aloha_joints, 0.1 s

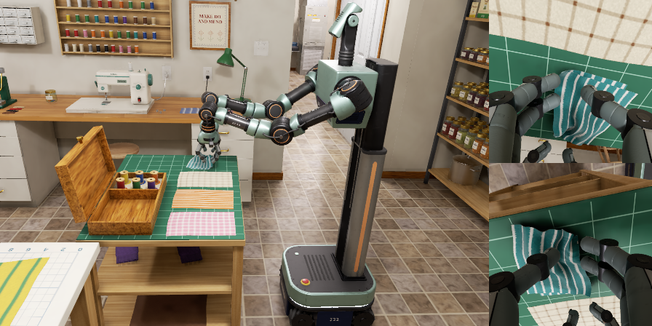R joints 52 -15 54 0 -105 -160, 642 -60 911, 0 16 -99, -99 14 2, 21, tips 0 -20 146, 12 19 147, -12 18 147. L joints 51 -15 55 0 -105 -161, 642 67 910, 0 -16 -99, 99 14 -2, 20, tips 0 19 145, 12 -19 147, -12 -18 147. Torso joints 699. Base. Camera 602 1663 1582, -7 -92 -40, -100 6 3
[0.899, -0.256, 0.958, -0.003, -1.834, -2.806, 0.16, 0.000, 0.019, 0.145, 0.012, -0.019, 0.147, -0.012, -0.018, 0.147, 0.907, -0.268, 0.945, -0.009, -1.830, -2.791, 0.17, 0.000, -0.020, 0.146, 0.012, 0.019, 0.147, -0.012, 0.018, 0.147, 0.699, 0.000, 0.000, 0.000]

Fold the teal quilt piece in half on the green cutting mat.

[0.900, -0.248, 0.964, 0.019, -1.840, -2.806, 0.16, 0.000, 0.020, 0.146, 0.012, -0.018, 0.147, -0.012, -0.017, 0.147, 0.908, -0.262, 0.949, 0.003, -1.837, -2.792, 0.16, 0.000, -0.020, 0.146, 0.012, 0.018, 0.147, -0.012, 0.018, 0.147, 0.699, 0.000, 0.000, 0.000]
